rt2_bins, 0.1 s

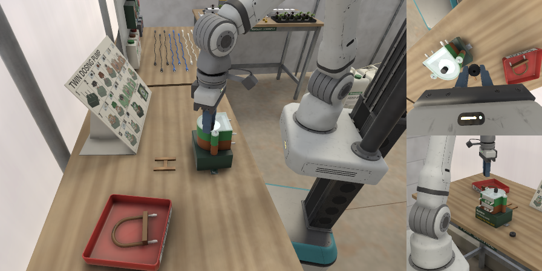R 440 318 205, 1 0 -100, 17 99 0, 26. Base. Camera 388 801 575, 10 -76 -64, -99 -16 3

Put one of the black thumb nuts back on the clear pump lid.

0 124 118 125 128 128 164 216 128 128 128
